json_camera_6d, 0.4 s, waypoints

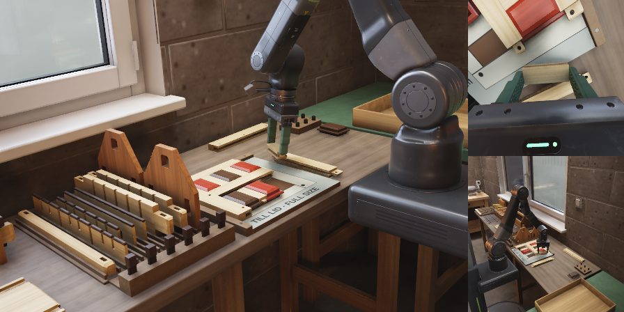R 114 -29 1460, -7 95 31, -33 -31 89, 71. Base. Camera 1359, -6 -94 -35
{"arm": {"position": [0.114, -0.029, 1.460], "rotation": [-0.943, 0.034, -0.332, -0.326, -0.314, 0.892], "gripper": 0.071}, "base": [0.000, 0.000, 0.000]}

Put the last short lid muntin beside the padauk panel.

{"arm": {"position": [0.101, 0.013, 1.353], "rotation": [-0.769, 0.130, -0.626, -0.638, -0.228, 0.736], "gripper": 0.061}, "base": [0.000, 0.000, 0.000]}
